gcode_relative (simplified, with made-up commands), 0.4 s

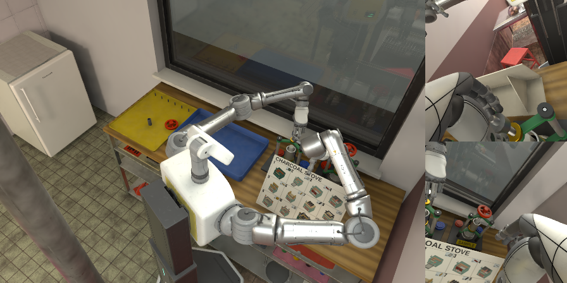R 533 -178 1255, 0 0 -100, 100 0 0, 104, tips 9 -10 133, 25 112 135, 6 113 135, -11 113 131. L 730 115 1083, 1 -1 -100, 64 77 -1, 33, tips 15 -27 134, 25 -76 136, 7 -75 135, -10 -44 71. Base. Camera -354 -675 2407, 39 55 -74, 82 -58 -1

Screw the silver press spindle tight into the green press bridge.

T1 G91 G1 X0.1 Y-0.6 Z-0.1
T2 G91 G1 X-0.2 Y-0.4 Z-0.1 A0.0 B0.2 C16.4 S32.6
